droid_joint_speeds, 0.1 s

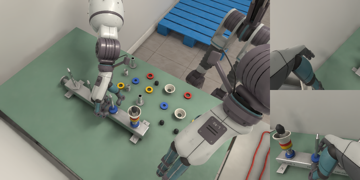R joints 85 48 -96 98 49 -28 72, 728 -93 57, -6 46 -88, 99 13 0, 30, tips 25 23 134, 25 91 135, 9 55 85. L joints 66 43 -34 112 43 -95 39, 729 242 322, 0 0 -100, -100 0 0, 119, tips 21 13 152, 30 -130 154, 6 -130 154. Torso joints 522. Base. Camera 900 271 794, -35 -43 -83, -77 64 -2

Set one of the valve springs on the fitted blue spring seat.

[0.14, 0.09, 0.02, 0.13, 0.19, -0.11, -0.10, 0.75, 0.000, 0.015, 0.001, 0.000, 0.000, 0.000, 0.000, -0.005, 0.022, 0.00, 0.00, 0.00, 0.00, 0.00, 0.00, 0.00, 0.00, 0.000, 0.000, 0.000, 0.000, 0.000, 0.000, 0.000, 0.000, 0.000, 0.000, 0.000, 0.000, 0.00]
